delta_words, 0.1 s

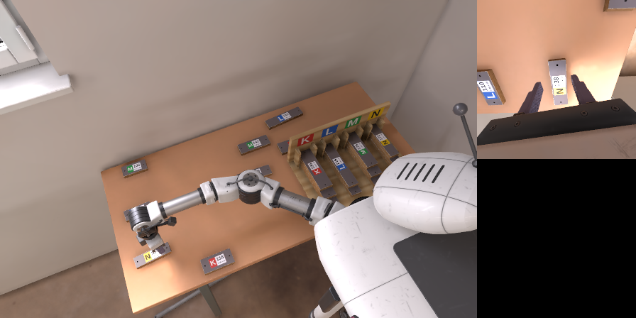R -352 1241 435, 0 100 -1, 56 -1 -83, 56. Base. Camera 1322, -4 84 54, 100 5 0

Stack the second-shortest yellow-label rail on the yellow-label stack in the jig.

R left 32 down 1 near 15 cw 6 tipleft 1 B500500500
